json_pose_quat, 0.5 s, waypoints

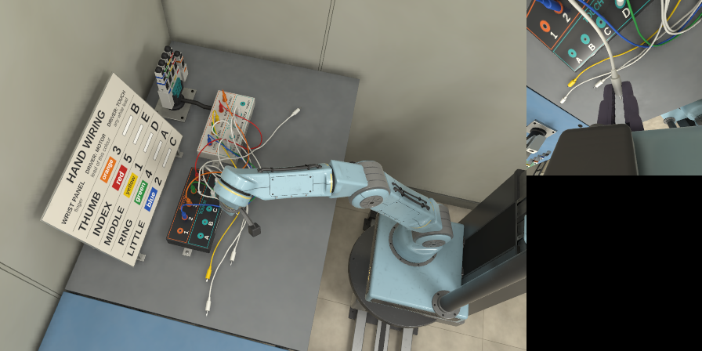R 638 168 144, 13 -6 -99, -46 -89 -1, 10. Base. Camera 468 594 1296, 9 -43 -90, -97 -23 1
{"arm": {"position": [0.638, 0.168, 0.144], "rotation": [0.014, 0.970, -0.234, 0.069], "gripper": 0.010}, "base": [0.000, 0.000, 0.000]}

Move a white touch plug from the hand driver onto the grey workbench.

{"arm": {"position": [0.588, 0.208, 0.144], "rotation": [0.033, 0.878, -0.473, 0.065], "gripper": 0.000}, "base": [0.000, -0.001, 0.000]}
